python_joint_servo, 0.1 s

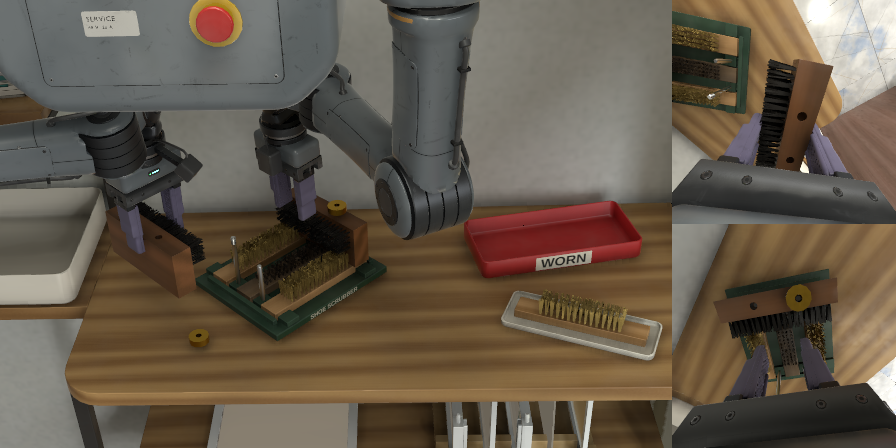R joints -1 1 -28 95 -33 -94 -77, 362 -44 135, 4 -4 -100, -67 -74 0, 43. L joints 0 34 -70 127 68 -102 54, 211 130 189, 0 0 -100, -74 68 0, 55. Torso joints 605. Base. Camera -925 -237 985, 82 8 -57, 7 -100 -5
right.servo_j([-0.010, 0.020, -0.486, 1.667, -0.578, -1.640, -1.339])
right.gripper.move(0.043)
left.servo_j([0.001, 0.592, -1.226, 2.215, 1.181, -1.773, 0.934])
left.gripper.move(0.055)
torso.move(0.605)
base.move(0.000, 0.000, 0.000)

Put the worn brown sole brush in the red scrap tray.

right.servo_j([0.001, 0.036, -0.526, 1.626, -0.566, -1.598, -1.310])
left.servo_j([0.003, 0.594, -1.228, 2.217, 1.179, -1.776, 0.938])
left.gripper.move(0.046)
